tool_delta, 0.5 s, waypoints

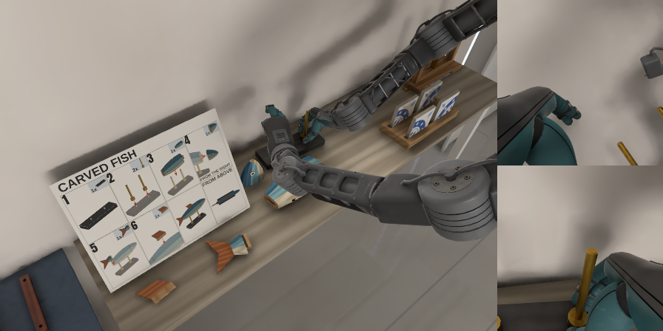R 180 874 908, -42 91 -3, -10 -1 100, 28, tips 14 26 124, 24 69 125, 6 69 125, -10 42 57. L 72 740 779, -15 70 69, 15 71 -69, 96, tips 15 12 123, 24 -106 124, 6 -106 125, -10 -40 66. Base. Camera 1716, 0 75 66, 100 0 0

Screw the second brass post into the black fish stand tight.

R501498501555501382495t501502500i500497500m500495500r500498509 L499500500t500500500i500500500m500500500r500500500 B500500500
